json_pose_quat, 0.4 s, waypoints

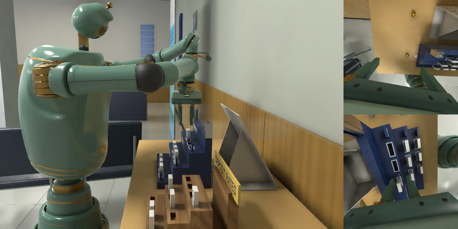R 483 15 209, 0 1 -100, -98 -18 0, 30. L 477 352 323, 0 0 -100, 0 -100 0, 110. Base. Camera 580 -1152 441, -13 98 -17, 99 13 1
{"right": {"position": [0.483, 0.015, 0.209], "rotation": [0.004, -0.769, 0.640, 0.003], "gripper": 0.030}, "left": {"position": [0.477, 0.352, 0.323], "rotation": [0.001, 1.000, 0.000, -0.001], "gripper": 0.110}, "base": [0.000, 0.000, 0.000]}

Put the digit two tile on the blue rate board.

{"right": {"position": [0.464, -0.130, 0.172], "rotation": [0.003, -0.769, 0.640, 0.003]}, "left": {"rotation": [0.000, 1.000, 0.000, -0.001]}}
